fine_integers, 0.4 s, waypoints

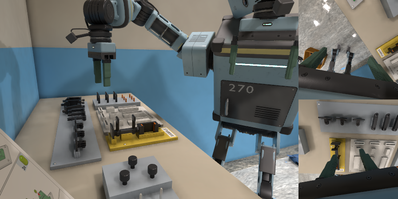R 511 -445 191, 0 0 -100, -40 -92 0, 58. L 432 -4 250, 0 0 -100, 0 -100 0, 110. Base. Camera 969 -13 300, -84 -47 -27, -49 87 2
51147,-44468,19100,30739,-6379,-33,5831,43206,-416,24970,-31406,1,-15,11000,0,0,0

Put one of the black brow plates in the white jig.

63532,-43500,9056,29567,-10487,246,5831,43224,-401,24958,-31410,2,-6,11000,1,1,0
